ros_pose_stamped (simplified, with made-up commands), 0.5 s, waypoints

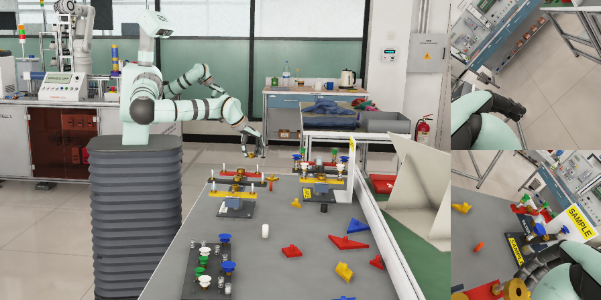R 408 -458 977, 1 0 -100, 97 23 2, 23, tips 13 19 104, 20 54 106, 5 54 105. L 400 411 1039, 0 0 -100, -98 17 0, 81, tips 13 10 103, 18 -89 104, 3 -90 105. Base. Camera 79 -2085 1382, 14 96 -23, 99 -14 1
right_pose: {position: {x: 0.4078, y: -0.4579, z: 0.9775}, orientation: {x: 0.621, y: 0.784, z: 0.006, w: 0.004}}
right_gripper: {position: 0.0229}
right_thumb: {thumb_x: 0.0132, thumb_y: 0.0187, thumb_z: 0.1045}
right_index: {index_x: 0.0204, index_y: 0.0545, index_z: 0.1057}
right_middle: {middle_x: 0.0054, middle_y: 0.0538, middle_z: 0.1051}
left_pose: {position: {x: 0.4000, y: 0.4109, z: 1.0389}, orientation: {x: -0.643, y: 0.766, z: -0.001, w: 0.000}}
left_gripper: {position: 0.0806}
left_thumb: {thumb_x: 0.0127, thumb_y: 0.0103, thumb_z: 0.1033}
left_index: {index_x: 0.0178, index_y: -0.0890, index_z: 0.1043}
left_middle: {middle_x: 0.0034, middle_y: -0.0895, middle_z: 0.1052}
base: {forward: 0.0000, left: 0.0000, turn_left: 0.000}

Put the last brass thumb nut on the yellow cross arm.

right_pose: {position: {x: 0.3253, y: -0.6128, z: 0.9646}, orientation: {x: 0.566, y: 0.824, z: 0.006, w: 0.004}}
right_gripper: {position: 0.0083}
right_thumb: {thumb_x: 0.0142, thumb_y: 0.0351, thumb_z: 0.1004}
right_index: {index_x: 0.0190, index_y: 0.0464, index_z: 0.1034}
right_middle: {middle_x: 0.0048, middle_y: 0.0462, middle_z: 0.1020}
left_pose: {position: {x: 0.4001, y: 0.4105, z: 1.0388}, orientation: {x: -0.643, y: 0.766, z: 0.000, w: 0.000}}
